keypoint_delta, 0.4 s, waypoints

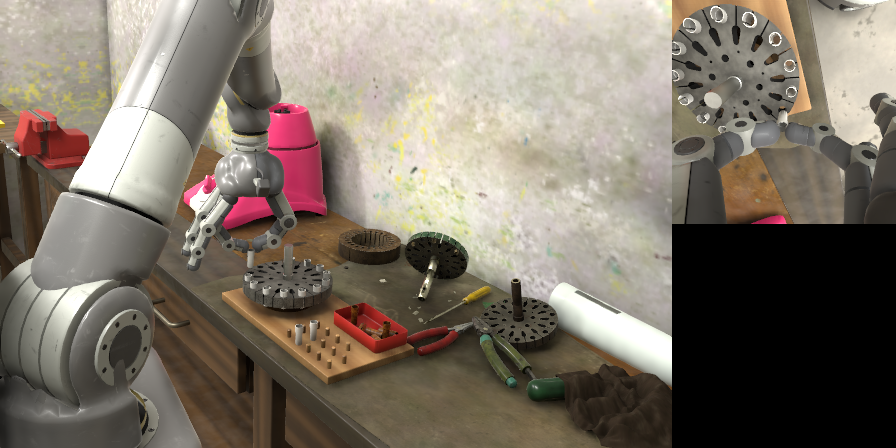R -123 514 1225, 1 100 -1, -96 0 -28, 4, tips 0 -16 158, 30 97 175, 0 11 160, -30 100 174. Camera 611, 2 35 94, 100 -5 0

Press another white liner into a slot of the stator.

R502507498493501501502500504t500506497i500497501m500492496r500494502
